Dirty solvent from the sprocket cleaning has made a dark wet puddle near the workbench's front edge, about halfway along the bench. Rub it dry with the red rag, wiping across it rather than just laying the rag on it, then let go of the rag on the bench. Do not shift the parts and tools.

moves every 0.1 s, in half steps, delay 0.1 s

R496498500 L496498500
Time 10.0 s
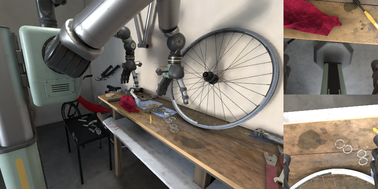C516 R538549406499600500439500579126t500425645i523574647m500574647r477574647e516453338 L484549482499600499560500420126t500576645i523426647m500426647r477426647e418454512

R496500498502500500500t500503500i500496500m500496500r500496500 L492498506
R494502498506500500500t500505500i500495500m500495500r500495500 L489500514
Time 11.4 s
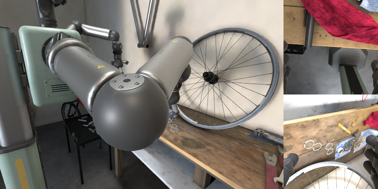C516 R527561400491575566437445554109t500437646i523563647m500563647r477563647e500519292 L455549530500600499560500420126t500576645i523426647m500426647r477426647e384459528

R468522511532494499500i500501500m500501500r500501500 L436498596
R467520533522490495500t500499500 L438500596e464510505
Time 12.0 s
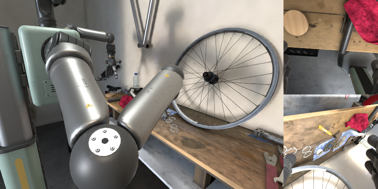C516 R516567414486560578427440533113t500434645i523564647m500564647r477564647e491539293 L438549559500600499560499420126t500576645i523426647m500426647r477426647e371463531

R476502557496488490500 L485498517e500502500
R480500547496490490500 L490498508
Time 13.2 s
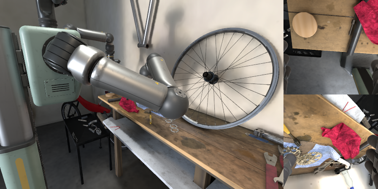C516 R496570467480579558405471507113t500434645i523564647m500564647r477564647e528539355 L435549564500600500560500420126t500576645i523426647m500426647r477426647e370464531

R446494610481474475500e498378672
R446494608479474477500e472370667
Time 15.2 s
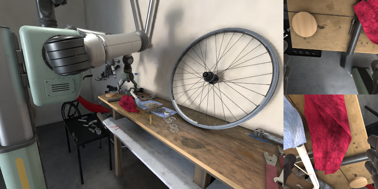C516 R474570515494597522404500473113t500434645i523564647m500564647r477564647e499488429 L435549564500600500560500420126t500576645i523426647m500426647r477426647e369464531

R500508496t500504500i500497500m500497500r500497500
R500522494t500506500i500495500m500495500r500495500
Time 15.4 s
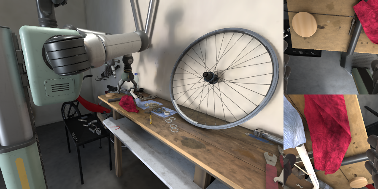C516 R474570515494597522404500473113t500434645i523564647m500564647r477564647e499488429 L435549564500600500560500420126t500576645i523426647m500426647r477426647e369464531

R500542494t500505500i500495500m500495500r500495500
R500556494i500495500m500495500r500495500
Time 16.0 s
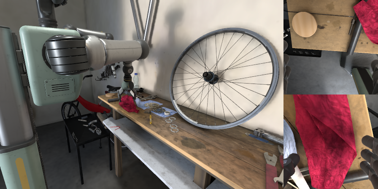C516 R474588515494597522404500473097t500441645i523555646m500555646r477555646e499497430 L435549564500600500560500420126t500576645i523426647m500426647r477426647e369464531

R500534496t500503500i500495500m500495500r500495500
R500528496t500504500i500495500m500495500r500495500
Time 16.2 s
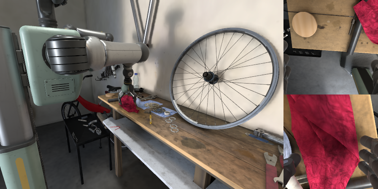C516 R474593515494597522404500473093t500442645i523552646m500552646r477552646e499501430 L435549564500600500560500420126t500576645i523426647m500426647r477426647e369464531

R500518496t500504500i500495500m500495500r500495500
R498510496t500505500i500495500m500495500r500495500
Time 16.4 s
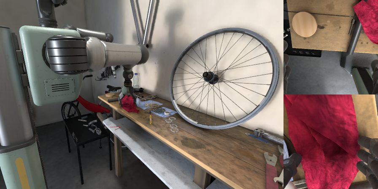C516 R474596514494597522404500473088t500444645i523549646m500549646r477549646e499503430 L435549564500600500560500420126t500576645i523426647m500426647r477426647e369464531

R500504498t500505500i500495500m500495500r500495500
Rt500505500i500495500m500495500r500495500
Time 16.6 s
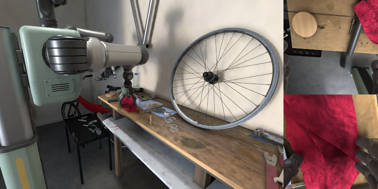C516 R474596514494597522404500473084t500446645i523547646m500547646r477547646e499504431 L435549564500600500560500420126t500576645i523426647m500426647r477426647e369464531

Rt500505500i500495500m500495500r500495500
Rt500505500i500495500m500495500r500495500
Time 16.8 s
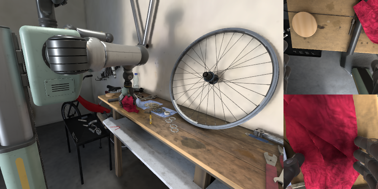C516 R474597515494597522404500473077t500449645i523544646m500544646r477544646e499504431 L435549564500600500560500420126t500576645i523426647m500426647r477426647e369464531

Rt500505500i500495500m500495500r500495500
R500500496t500505500i500495500m500495500r500495500
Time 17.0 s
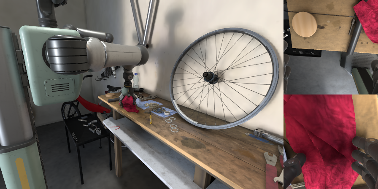C516 R474597515494597522404500473072t500451645i523541646m500541646r477541646e499504431 L435549564500600500560500420126t500576645i523426647m500426647r477426647e369464531

R500506496t500504500i500495500m500495500r500495500
R500508496t500505500i500495500m500495500r500495500
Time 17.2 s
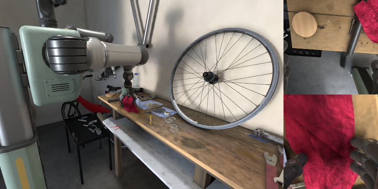C516 R474597515494597522404500473067t500454645i523539646m500538646r477538646e499504431 L435549564500600500560500420126t500576645i523426647m500426647r477426647e369464531

Rt500505500m500495500r500495500
Rt500505500i500495501m500495500r500495500
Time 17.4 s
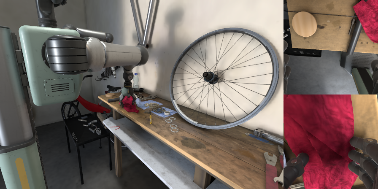C516 R474597515493597522404499473063t500455645i523538646m500536646r477536646e499504431 L435549564500600500560500420126t500576645i523426647m500426647r477426647e369464531

Rt500505500m500495500r500495500 L500498498
Rt500505500m500495500r500495500
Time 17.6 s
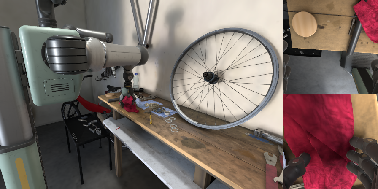C516 R474597514493597521404499473056t500459645i523538646m500532646r477532646e499504431 L435549564500600500560500420126t500576645i523426647m500426647r477426647e370464531

Rt500505500m500495500r500495500
R502500498t500505500m500495500r500495500
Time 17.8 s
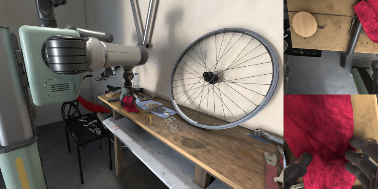C516 R474597514493597521404499473052t500461645i523538646m500530647r477530646e499504431 L435549564500600500560500420126t500576645i523426647m500426647r477426647e369464531

R502496498t500505500m500495500r500495500
R500496498t500505500i500495500m500495500r500495500
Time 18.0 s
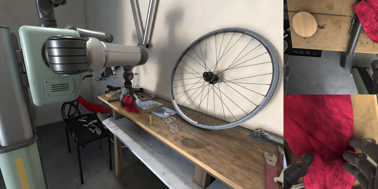C516 R474597514493597521404499473046t500463645i523537647m500527646r477527646e499504431 L435549564500600500560500420126t500576645i523426647m500426647r477426647e369464531

Rt500505500i500495500m500495500r500495500
Rt500505500i500495500m500495500r500495500
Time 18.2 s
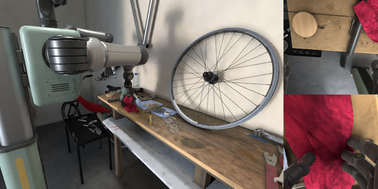C516 R474597515493597521404499473040t500467645i523533647m500524646r477524646e499504431 L435549564500600500560500420126t500576645i523426647m500426647r477426647e369464531

R500496496t500505500i500495500m500495500r500495500
Rt500506500i500495500m500495500r500495500
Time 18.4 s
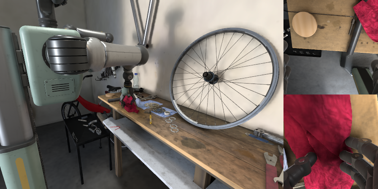C516 R474597515494597522404500473036t500469645i523531647m500522646r477521646e499504431 L435549564500600500560500420126t500576645i523426647m500426647r477426647e369464531

Rt500506500i500495500m500495500r500495500 L500498496
Rt500506500i500495500m500495500r500495500
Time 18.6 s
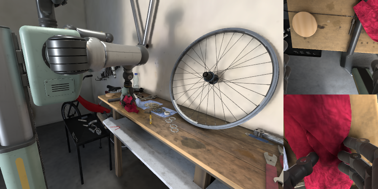C516 R474597515494597522404500473028t500472645i523528647m500518647r477518646e499504431 L435549564500600500560500420126t500576645i523426647m500426647r477426647e369464531

Rt500506500i500495500m500495500r500495500
Rt500506500i500495500m500495500r500495500
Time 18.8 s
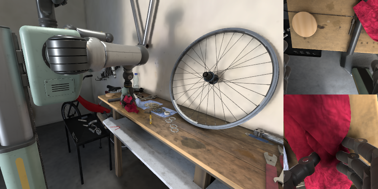C516 R474597515494597522404500473022t500476645i523525647m500515647r477515647e499504431 L435549564500600500560500420126t500576645i523426647m500426647r477426647e369464531

Rt500506500i500495500m500495500r500495500
Rt500506500i500495500m500495500r500495500
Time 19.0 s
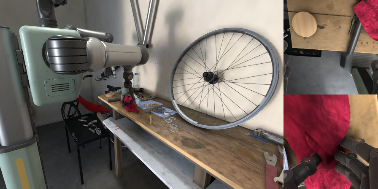C516 R474597515494597522404500473016t500479645i523522647m500513647r477512647e499504431 L435549564500600500560500420126t500576645i523426647m500426647r477426647e369464531

Rt500506500i500495500m500495500r500495500
Rt500506500i500495500m500495500r500495500
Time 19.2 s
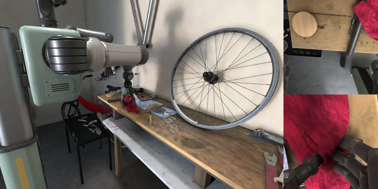C516 R474597515494597522404500473010t500482645i523519647m500510647r477509647e499504431 L435549564500600500560500420126t500576645i523426647m500426647r477426647e369464531

Rt500506500i500494500m500494500r500495500
Rt500506500i500494500m500494500r500495500
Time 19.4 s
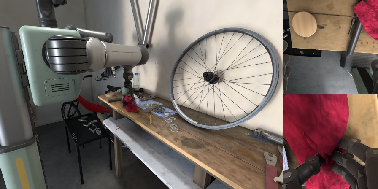C516 R474597515494597522404500473006t500485645i523516647m500508647r477507647e499504431 L435549564500600500560500420126t500576645i523426647m500426647r477426647e369464531

Rt500507499i500494500m500493499r500495500
Rt500503499i500494500m500496499r500495500
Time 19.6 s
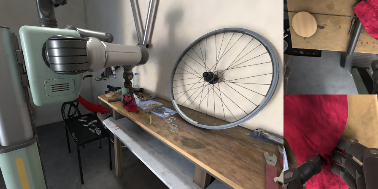C516 R474597515494597522404500473005t500486646i523513647m500508649r477504647e499504431 L435549564500600500560500420126t500576645i523426647m500426647r477426647e369464531

Ri500494500m500496498
Ri500494500
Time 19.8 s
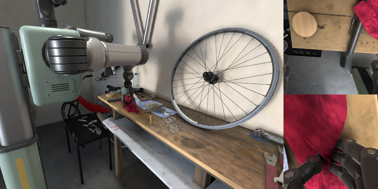C516 R474597515494597522404500473005t500486646i523510647m500508649r477501647e499504431 L435549564500600500560500420126t500576645i523426647m500426647r477426647e369464531

Ri500493499
Ri500493499
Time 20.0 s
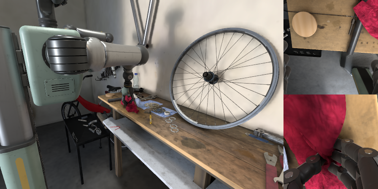C516 R474597515494597522404500473005t500485646i523507647m500508648r477500647e499504431 L435549564500600500560500420126t500576645i523426647m500426647r477426647e369464531

Rt500508497i500497498m500493497r500498498
R500492496t500520490i500492495m500487494r500491495
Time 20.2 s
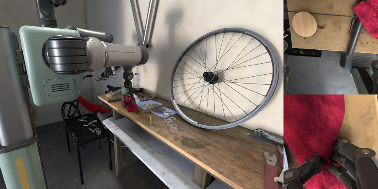C516 R474597515494597522404500473005t500486646i523503647m500508648r477500647e499504431 L435549564500600500560500420126t500576645i523426647m500426647r477426647e369464531

R500484496t500531482i500487492m500480490r500486492
R500470498t500533479i500486492m500477489r500486492
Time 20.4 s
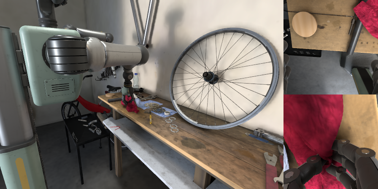C516 R474596514494597522404500473003t500488645i523500645m500509648r477495644e499503430 L435549564500600500560500420126t500576645i523426647m500426647r477426647e369464531

R498456496i500489494r500491495
R498440494t500529481m500475488r500496498
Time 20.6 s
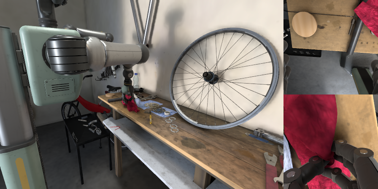C516 R474593515494597522404500473002t500491644i523497643m500510649r477488640e499502430 L435549564500600500560500420126t500576645i523426647m500426647r477426647e369464531

R498428492i500492496e500452496
R497418486
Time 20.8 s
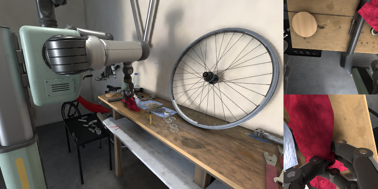C516 R474585514494597522404500473001t500492644i523496642m500511649r477485638e500498430 L435549564500600500560500420126t500576645i523426647m500426647r477426647e369464531

R493410478t500527482
R491404470
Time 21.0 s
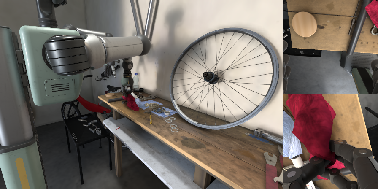C516 R474578513494597522404500473001t500493643i523496642m500511649r477485638e501492428 L435549564500600500560500420126t500576645i523426647m500426647r477426647e369464531

R491402466e505428476
R491412466e499424476
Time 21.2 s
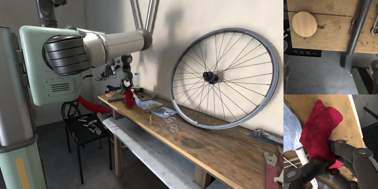C516 R472565510494597522404500473001t500493643i523496642m500511649r477485638e502486426 L435549564500600500560500420126t500576645i523426647m500426647r477426647e369464531

R491426470e493432478
R491446478e493454484
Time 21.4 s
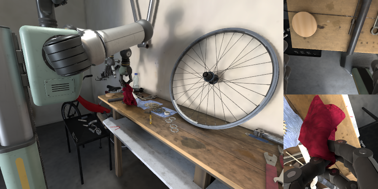C516 R472556506494597522404500473001t500493643i523496642m500511649r477485638e503477423 L435549564500600500560500420126t500576645i523426647m500426647r477426647e369464531

R495468486e496478492
R498484492
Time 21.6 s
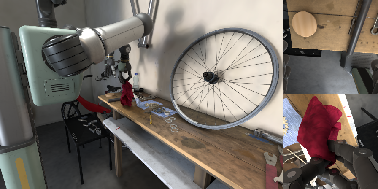C516 R471551505494597522404500473001t500493643i523496642m500511649r477484638e502471420 L435549564500600500560500420126t500576645i523426647m500426647r477426647e369464531

hold
R500498496
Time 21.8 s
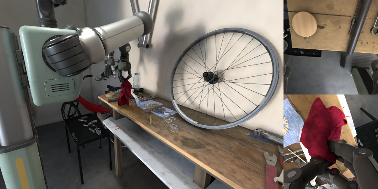C516 R471550504494597522404500473001t500493643i523496642m500511649r477484638e502470420 L435549564500600500560500420126t500576645i523426647m500426647r477426647e369464531

hold
hold
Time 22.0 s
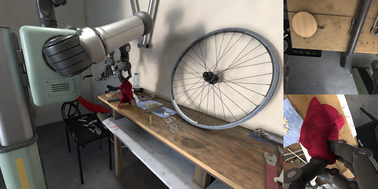C516 R471550504494597522404500473001t500493643i523496642m500512649r477484638e502470420 L435549564500600500560500420126t500576645i523426647m500426647r477426647e369464531

hold
hold
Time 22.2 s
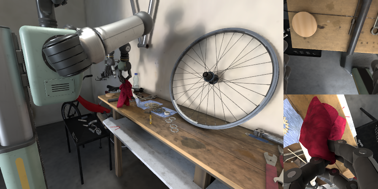C516 R471550504494597522404500473001t500493643i523496642m500512649r477484638e502470420 L435549564500600500560500420126t500576645i523426647m500426647r477426647e369464531

hold
hold
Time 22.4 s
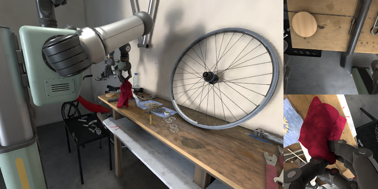C516 R471550504494597522404500473001t500493643i523496642m500512649r477484638e502470420 L435549564500600500560500420126t500576645i523426647m500426647r477426647e369464531

R501498484
R501498468500498498500
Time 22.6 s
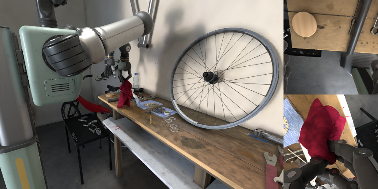C516 R471550504494597521404500473001t500493643i523496642m500512649r477484638e502470420 L435549564500600500560500420126t500576645i523426647m500426647r477426647e369464531

R504498444498496498500
R505498422496496498500e530480457
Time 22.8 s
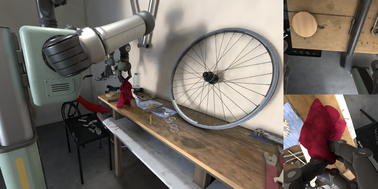C516 R471550501494598521404500472001t500493643i523496642m500512649r477484638e504470418 L435549564500600500560500420126t500576645i523426647m500426647r477426647e369464531

R508500398494496498500e534468441
R510500382492496498500e539476432
